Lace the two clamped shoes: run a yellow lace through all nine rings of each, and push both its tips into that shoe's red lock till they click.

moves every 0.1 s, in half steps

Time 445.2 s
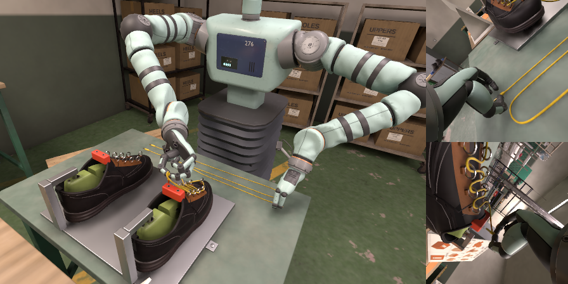C530 R481579349458520411591500458000t515532590i517544591m506537553e445521444 L552623378491599505551500586006t515474591i515448592m506463562e632539399

L496514505t500498500i500503500
L499508503t500496500i501505500
Lt500496500i501505500
Li501505500
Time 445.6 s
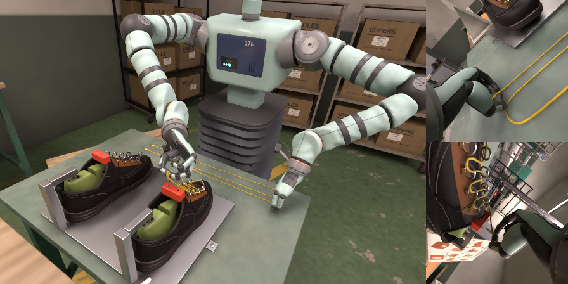C530 R481579349458520411591500458000t515532590i517544591m506537553e445521444 L552624378491599505551500586000t515470590i516452592m506463562e632541399

Lt500498500i500505500
Lt500497500i500505500
Lt500500499i500501499
Lt501497498i501503498m500500499
Lt500498498m500500498
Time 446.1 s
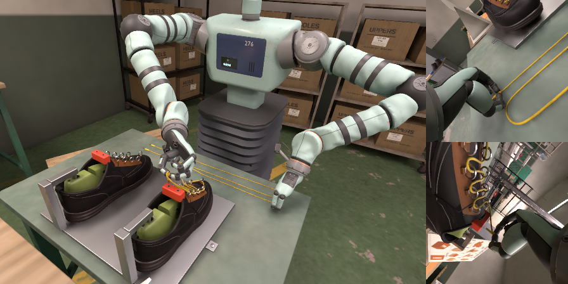C530 R480579349458520411591500458000t515532590i517544591m506537553e445522444 L552624378491599505551500586000t515469590i516455591m506463562e632542399

Lt500497499m500500497
hold
L499494503
L501474502504500507500
